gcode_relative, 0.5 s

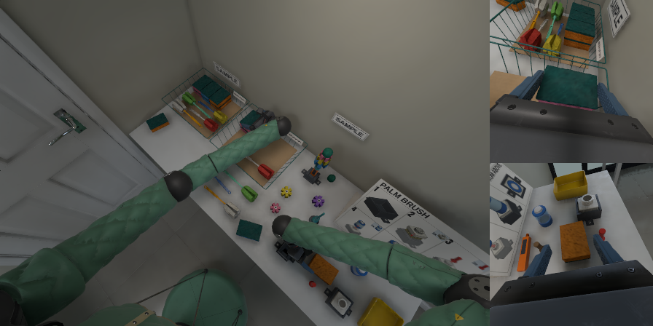R 516 -365 84, -20 -80 -56, -97 24 0, 80. L 1001 136 101, 26 80 -54, 95 -31 0, 101. Base. Camera 399 -142 1040, 36 20 -91, 43 -90 -3

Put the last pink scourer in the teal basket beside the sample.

T1 G91 G1 X-0.4 Y1.1 Z0.7
T2 G91 G1 X0.3 Y0.3 Z-18.1 A-0.2 B0.1 C-0.2 S110.0
